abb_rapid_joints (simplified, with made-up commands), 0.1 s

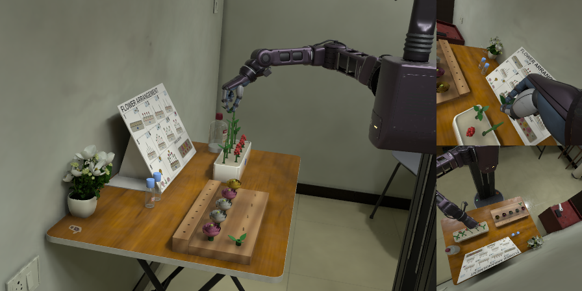R joints 103 72 -106 97 102 -44 -1, 525 -290 245, 1 16 -99, 92 40 7, 0, tips 14 32 105, 13 49 105, 6 37 59, -8 34 52, -18 33 47. Torso joints 572. Base. Camera 419 1238 616, 9 -95 -31, -99 -11 7
MoveAbsJ [102.8,72.1,-106.4,97.1,102.0,-44.1,-0.6], v10, fine, tool0;
g_MoveTo 0.0;
Set_thumb [13.8,31.5,104.6];
Set_index [13.4,49.3,105.3];
Set_middle [5.5,37.0,58.7];
Set_ring [-8.3,34.0,52.0];
Set_little [-17.6,33.1,46.9];
Set_torso [571.7];
Set_base [0.0,0.0,0.0];

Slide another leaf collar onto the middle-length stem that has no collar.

MoveAbsJ [100.6,72.1,-106.5,95.4,102.8,-42.4,-3.2], v150, fine, tool0;
Set_thumb [14.6,36.6,103.0];
Set_index [14.1,44.6,103.9];
Set_middle [5.5,37.0,58.5];
Set_ring [-8.4,34.1,52.2];
Set_little [-17.7,33.1,47.2];
Set_base [0.1,-0.2,0.0];
